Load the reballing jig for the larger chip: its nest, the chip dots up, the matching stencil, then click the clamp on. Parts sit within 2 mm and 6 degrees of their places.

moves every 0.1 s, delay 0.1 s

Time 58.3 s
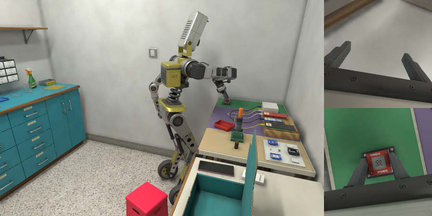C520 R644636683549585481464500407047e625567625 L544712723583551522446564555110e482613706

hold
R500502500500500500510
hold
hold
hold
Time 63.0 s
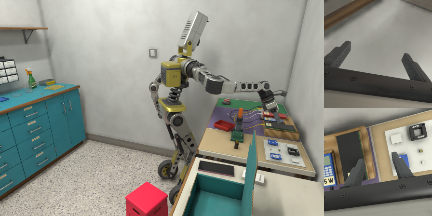C520 R667615518549585482464500407057e569561515 L544712723583551522446564555110e482613706

R507522452
R506527454
R505529458
R505527462500500500500
R505522470
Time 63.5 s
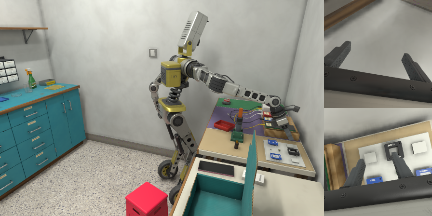C520 R670627492550585481464500407057e575559516 L544712723583551522446564555110e482613706

R504515479
R502508489
hold
hold
hold
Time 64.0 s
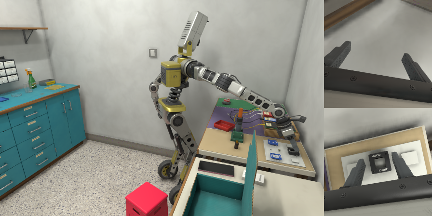C520 R672634482550585481464500407057e584559519 L544712723583551522446564555110e482613706

R499506500
R499513500
R500515500
R500512501
R499507500
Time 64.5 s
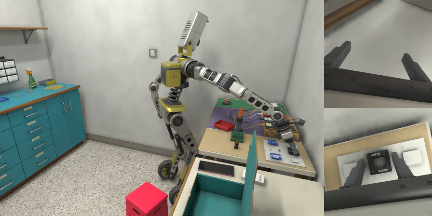C520 R672639482550585481464500407057e586559519 L544712723583551522446564555110e482613706

hold
hold
R501500500500500500460
R501500500500500500460
R500500500500500500460
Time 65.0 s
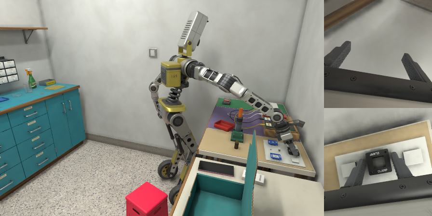C520 R672640482550585481464500407047e587559520 L544712723583551522446564555110e482613706

R499500500500500500490
R500499500500500500490
R500493500500500500490
R500487500
R500486500
